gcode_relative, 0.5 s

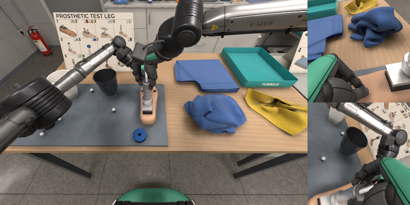R 454 25 992, 0 -1 -100, 69 72 -1, 24, tips 16 27 125, 24 65 125, 6 67 126, -10 40 66, -21 39 59. L 552 26 862, -46 -9 -88, -18 98 0, 0, tips 20 -42 125, 16 -52 126, 6 -44 67, -10 -41 59, -21 -41 54. Base. Head 0 42. Camera 146 0 1266, 64 0 -77, 0 -100 0

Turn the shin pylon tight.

T1 G91 G1 X0.0 Y-0.2 Z-0.6 A-0.2 B0.1 C-54.4 S6.9
T1 M100 (thumb) 2.1 17.8 -5.8
T1 M100 (index) -1.6 -10.4 -3.2
T1 M100 (middle) -0.5 -10.0 -2.8
T1 M100 (ring) 0.2 0.0 -5.7
T1 M100 (little) 0.6 1.0 -4.4
T2 G91 G1 X0.0 Y0.0 Z0.0 A0.0 B0.0 C0.0 S0.4
T2 M100 (thumb) 0.0 0.9 -0.9
T2 M100 (index) -0.1 -1.2 0.1
T2 M100 (middle) 0.0 0.5 -1.1
